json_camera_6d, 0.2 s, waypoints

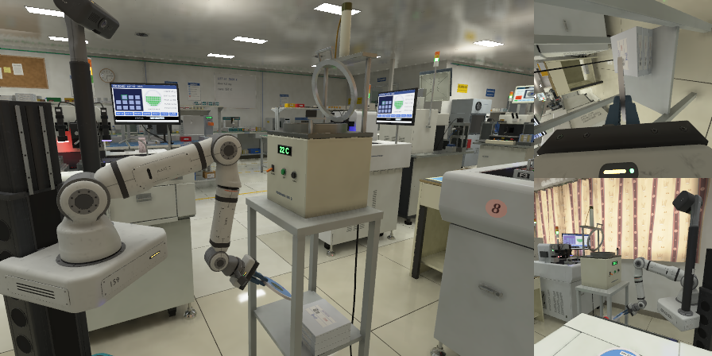R -14 389 1099, 70 52 49, -54 84 -11, 8. Camera 868, 1 -98 -21
{"arm": {"position": [-0.014, 0.389, 1.099], "rotation": [0.463, 0.187, -0.867, -0.539, 0.835, -0.108], "gripper": 0.008}}

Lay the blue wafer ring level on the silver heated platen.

{"arm": {"position": [-0.083, 0.240, 1.028], "rotation": [0.463, 0.186, -0.867, -0.762, 0.583, -0.282], "gripper": 0.000}}
